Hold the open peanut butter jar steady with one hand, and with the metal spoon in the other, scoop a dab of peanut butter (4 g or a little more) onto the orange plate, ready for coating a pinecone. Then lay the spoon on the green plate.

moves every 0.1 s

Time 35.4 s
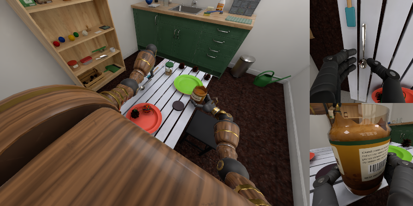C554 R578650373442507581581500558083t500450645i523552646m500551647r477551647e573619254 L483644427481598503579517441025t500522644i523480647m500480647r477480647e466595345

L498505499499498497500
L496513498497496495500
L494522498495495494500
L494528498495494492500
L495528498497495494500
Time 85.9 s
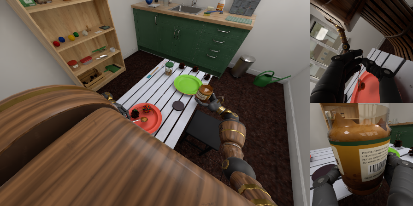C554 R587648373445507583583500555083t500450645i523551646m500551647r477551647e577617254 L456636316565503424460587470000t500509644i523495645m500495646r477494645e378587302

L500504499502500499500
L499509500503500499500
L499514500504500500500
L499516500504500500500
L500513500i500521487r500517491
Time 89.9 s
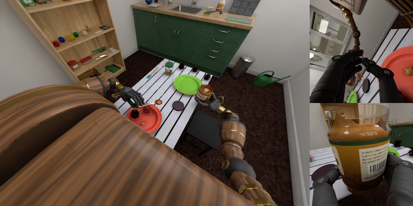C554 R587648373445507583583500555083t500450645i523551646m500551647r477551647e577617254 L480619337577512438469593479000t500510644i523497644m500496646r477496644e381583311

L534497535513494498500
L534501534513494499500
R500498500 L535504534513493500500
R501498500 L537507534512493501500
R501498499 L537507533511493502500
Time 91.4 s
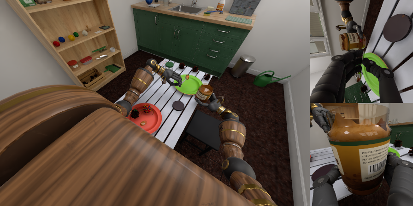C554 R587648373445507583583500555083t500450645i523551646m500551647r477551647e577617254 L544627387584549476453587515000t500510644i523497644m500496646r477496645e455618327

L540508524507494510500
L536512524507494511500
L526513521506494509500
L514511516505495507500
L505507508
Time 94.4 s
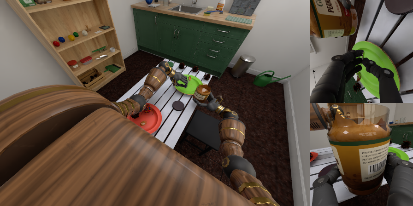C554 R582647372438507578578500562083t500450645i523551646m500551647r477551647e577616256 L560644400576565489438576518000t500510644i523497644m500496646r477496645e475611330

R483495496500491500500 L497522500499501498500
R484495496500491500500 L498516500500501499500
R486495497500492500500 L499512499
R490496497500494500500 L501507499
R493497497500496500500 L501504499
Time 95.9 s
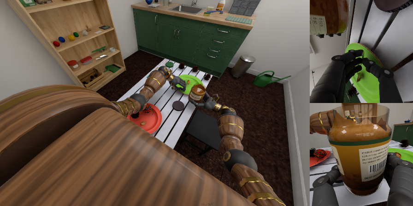C554 R573645370426507566567500575083t500450645i523551646m500551647r477551647e578611260 L559654400576564487439577518000t500509644i523497644m500495646r477496645e476610331

R500499498
hold
hold
hold
Lt500487494i500507497m500509496r500505498
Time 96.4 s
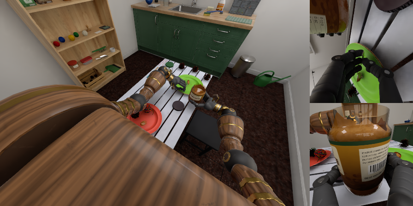C554 R573645370426507566567500575083t500450645i523551646m500551647r477551647e578612260 L559654400576564487439577517000t500510644i523497644m500495646r477496645e476610331

Lt500501500i500501500m500501500r500501500
Lt500502500i500499500m500499500r500498500
Lt500503500i500498500m500498500r500497500
R499498500 Lt500503499i500496499m500496499r500495500
Lt500506500i500491501m500490500r500491501
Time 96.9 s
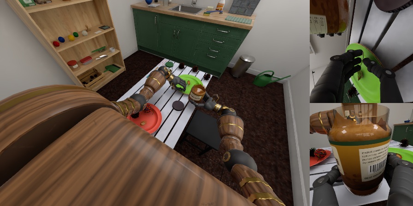C554 R573645370426507566567500575083t500450645i523551646m500551647r477551647e578612260 L559654400576563487439577518004t500514644i523494644m500492646r477493645e476610331

R500498499 Lt500508500i500490501r500491501
R500499500 Lt500506501i500492502
R499498501 Lt500502500i500495501r500495500
Lm500498500r500497501
L499498499t500499500
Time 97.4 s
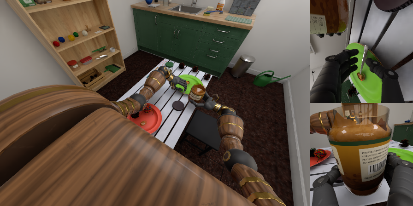C554 R573645370425507566566500575083t500450645i523551646m500551647r477551647e578611261 L559654401576563487439577517018t500519644i523484646m500484647r477483646e476610331

L498496499
R501499499 L495494499
L492490500
R500498499 L489485501
L485480502
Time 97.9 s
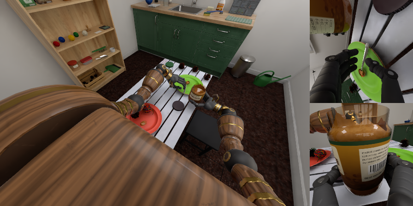C554 R573645370426507566567500575083t500450645i523551646m500551647r477551647e578612260 L555649401576564487439577518018t500518645i523484646m500483647r477483647e473611331

L485480502
L489483501
L493490500
L497496499
hold
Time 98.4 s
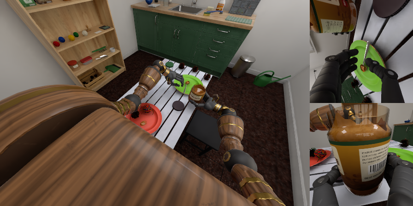C554 R573645370426507566567500575083t500450645i523551646m500551647r477551647e578612260 L550643402576564487439577518018t500518645i523484646m500483647r477483647e469611332

hold
L501493497497497500500t500509501i500490501m500491500r500491500
L502487494495494501500t500517501i500482501m500483500r500483500
L502482491492490502500t500525500i500476500m500477500r500477500
L503478488490487502500t500529500i500473500m500473500r500473500
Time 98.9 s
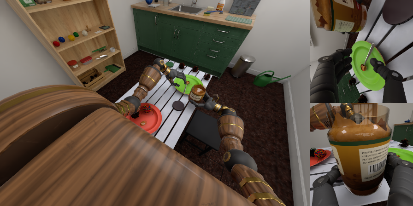C554 R573645370426507566567500575083t500450645i523551646m500551647r477551647e578612260 L551637399576564490436577502052t500535646i523465647m500466647r477465647e468613330

L504477487489487502500t500530500i500471500m500471500r500472500
L504477488489487503500t500530499i500471499m500471499r500473499
L503478488489486503500t500521499r500481499
L503479488488486502500t500514499i500489499m500489499r500488499
L503479488488486502500
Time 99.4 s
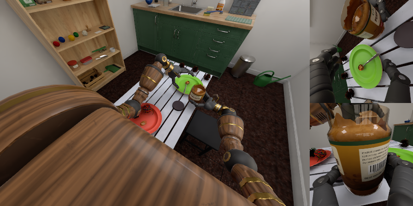C554 R573645370426507566567500575083t500450645i523551646m500551647r477551647e578612260 L553625393575567497436570469117t500567645i523433646m500433646r477434647e468617326

L504480488489487503500
L504482487489487503500
L504484488489486502500
L503486488489486502500
L503486487488487502500
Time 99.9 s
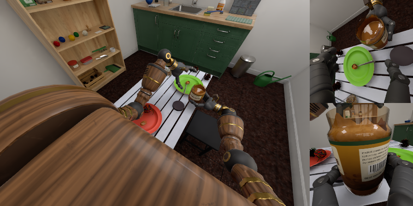C554 R573645370426507566567500575083t500450645i523551646m500551647r477551647e578612260 L555616386571570501445557438120t500570645i523432646m500432646r477432647e472618324

L503487487488487503500
L505490488489486503500
L506492488489486503500
L504493488489487503500
L503494488489487502500
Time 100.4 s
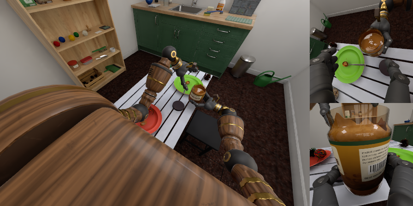C554 R573645370426507567567500575083t500450645i523551646m500551647r477551647e578612260 L558612380567575504462538415120t500570645i523432646m500432646r477432647e478618321

L503495488489486502500
L503497488489486503500
R499498500 L503499488489486503500
L503499488489486503500
L503500488489487503500
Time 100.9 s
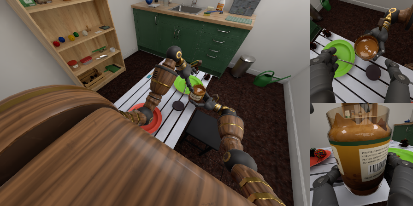C554 R573645370426507566567500575083t500450645i523551646m500551647r477551647e578612260 L559611374562578505484518403120t500570645i523432646m500432646r477432647e485619316

L504501488489487502500
L504501488489487502500
L503501491491489502500
L502500494494493502500
L500500496497497501500
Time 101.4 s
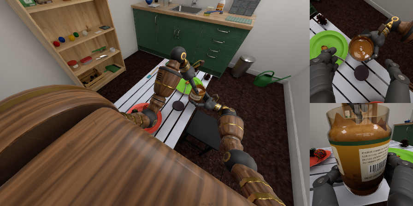C554 R573645370426507566567500575083t500450645i523551646m500551647r477551647e578612260 L561612369557582503505500400120t500570645i523432646m500432646r477432647e490619312

hold
hold
hold
L505506499
L511515500
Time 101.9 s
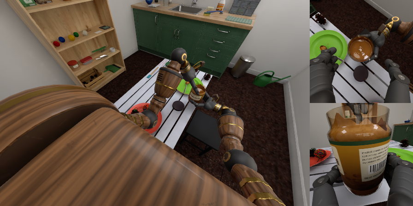C554 R573645370426507566567500575083t500450645i523551646m500551647r477551647e578612260 L563615369558582503505499400120t500570645i523432646m500432646r477432647e491619312

L517524500
L521529501
L520529501
L517525500
L512516500
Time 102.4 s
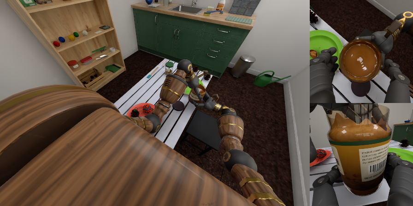C554 R573645370426507566567500575083t500450645i523551646m500551647r477551647e578612260 L573629370557582502505499400120t500570645i523432647m500432646r477432647e494620306

L506509500
L503503499
hold
L499499499
hold
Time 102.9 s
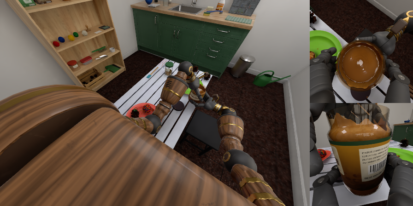C554 R573645370426507566567500575083t500450645i523551646m500551647r477551647e578612260 L574631370558582503505500400120t500570645i523432646m500432646r477432647e495620305

R499498499 L499499499
R499499501
hold
L499499500
Lt500495500i500504500m500505500r500504500
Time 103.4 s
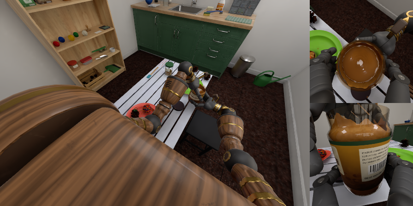C554 R573645370425507566566500575083t500450645i523551646m500551647r477551647e578611260 L574631370558582503506500400120t500570645i523432646m500432646r477432647e495620305

Lt500494500i500505500m500506500r500505500
Li500505500m500506500r500505500
Lt500497500i500505500m500506500r500505500
Lt500498500i500505500m500506500r500505500
Lt500498500i500505500m500506500r500505500
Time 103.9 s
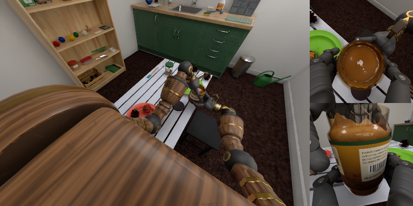C554 R573645370425507566566500575083t500450645i523551646m500551647r477551647e578611261 L574631370558582503506500400104t500564645i523440647m500442646r477441647e495620305

Lt500497500i500505500m500506500r500505500
Lt500497500i500505500m500506500r500505500
Lt500496500i500505500m500506500r500505500
Lt500496499i500505500m500501500r500505500
Lt500496500i500505500r500505500
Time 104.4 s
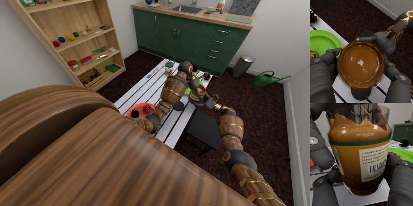C554 R573645370425507566566500575083t500450645i523551646m500551647r477551647e578612260 L574631370558582503506500400095t500559645i523447646m500446646r477447647e495620305

Lt500496500i500505500r500505500
Lt500496500i500505500r500501500
Lt500495500i500505500r500499500
Lt500495500i500505500
R500498499500500500500 Lt500495500i500503500m500504500r500504500
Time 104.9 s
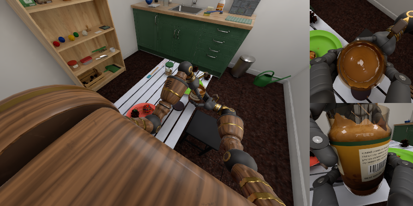C554 R573645370425507566566500575083t500450645i523551646m500551647r477551647e578612260 L574631370558582503506500400091t500555645i523452646m500446646r477447647e495620305

Lt500481500i500510500m500512501r500511500
Lt500468497i500517499m500519500r500518500
R500498500 Lt500464496i500520499m500521500r500520500
Lt500463494i500521498m500522499r500521499
Lm500523499
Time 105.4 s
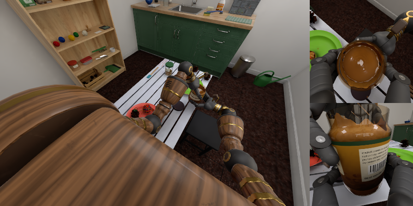C554 R573645370425507566566500575083t500450645i523551646m500551647r477551647e578612260 L574631370557582503505500400087t500552645i523453647m500448646r477449646e495620305

hold
hold
R500499500t500528497i500484500m500484500r500483500
Rt500510500i500495500m500494500r500494500
Rt500499500i500501500m500501500r500501500
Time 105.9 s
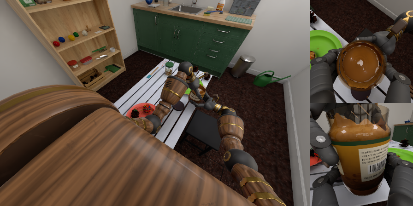C554 R573646370425507566566500575085t500449645i523552646m500551647r477551647e578611261 L574631370557582503506500400087t500552645i523453646m500448646r477449646e495620305

Rt500498500i500502500m500502500r500502500 L500498499
Rt500498500i500503500m500503500r500504500
Rt500497500i500504500m500504500r500504500
R499500499t500487500i500512500m500512500r500512500
Rt500481499i500513500m500513500r500513500 Lt500462494i500522498r500523499
